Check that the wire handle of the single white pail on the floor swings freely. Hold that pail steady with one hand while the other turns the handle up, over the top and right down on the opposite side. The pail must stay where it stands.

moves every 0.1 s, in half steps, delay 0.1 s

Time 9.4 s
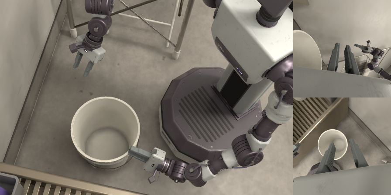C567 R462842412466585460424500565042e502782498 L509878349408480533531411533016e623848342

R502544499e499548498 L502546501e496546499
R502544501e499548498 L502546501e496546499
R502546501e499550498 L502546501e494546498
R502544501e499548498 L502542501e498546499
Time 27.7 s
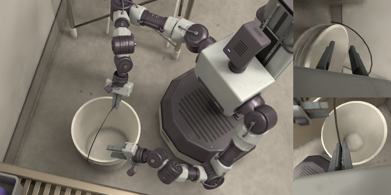C567 R496900397487578439406511533004e500854498 L490913355414546521465415539042e603915332

L504514485444518499500
L502514486444518499500
L502510486444518499500
L502510484446518500500
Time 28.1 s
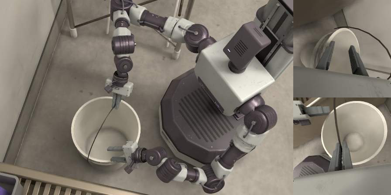C567 R496900397487578439406511533004e500854498 L490916352416552513471436571042e602912327

L502504486446520502500e493478471
L500504485446520500500e495478474
L498500485444518499500e492478475
L495502486446518500500
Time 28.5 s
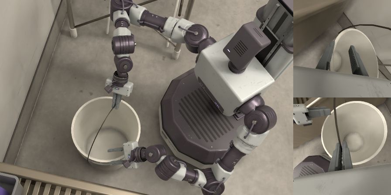C567 R496900397487578439406511533004e500854498 L490917349417556505482465592042e601908322

L491512487448518500500
L483524487454516500500
L474542491471510500500
L471554494487504503500
